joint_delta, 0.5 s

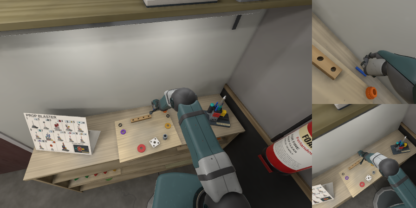R joints -26 72 78 -11 -2, 654 309 47, 6 1 -100, 89 46 6, 0, tips 33 78 94, 29 110 122, 5 40 64. Torso joints 781. Base. Head 11 51. Camera 14 187 927, 61 12 -78, 19 -98 0

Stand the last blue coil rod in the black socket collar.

R492496463575490500t500500500i500500500m500499501 B500500500
